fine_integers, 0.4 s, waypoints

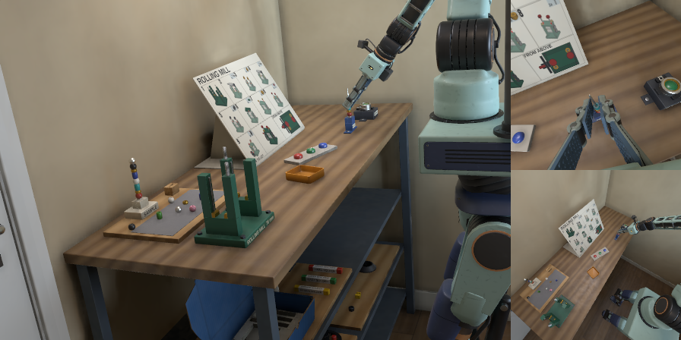R 439 -489 95, 63 -9 -77, -14 -99 0, 14. Base. Camera -129 1299 516, 44 -84 -31, -90 -43 -12
43856,-48926,9515,29028,-1967,10482,1387,0,0,0

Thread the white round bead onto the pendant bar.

43279,-48844,9848,29046,-1976,10476,2458,0,-2,0
